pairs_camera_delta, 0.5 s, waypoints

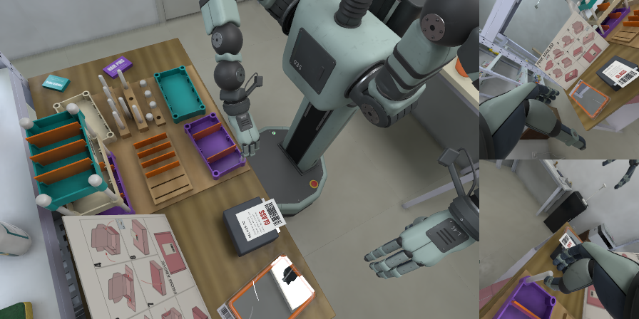R 20 -41 733, -7 43 90, 46 82 -35, 24, tips 13 21 105, 18 58 106, 4 57 105, -10 58 102. L 262 146 463, -8 43 90, 84 -46 30, 81, tips 13 10 103, 18 -89 104, 3 -89 105, -11 -90 102. Base. Camera 1576, 8 -44 -90

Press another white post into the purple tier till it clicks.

R: position x=-183 y=-74 z=+5 rotation rx=+0.1 ry=+0.0 rz=+0.0 thumb thumb_x=+0 thumb_y=+0 thumb_z=+0 index index_x=+0 index_y=+0 index_z=+0 ring ring_x=+0 ring_y=+0 ring_z=+0 | L: position x=-1 y=+0 z=+0 rotation rx=+0.0 ry=+0.0 rz=+0.0 | base forward=+0 left=+0 turn_left=+0.0
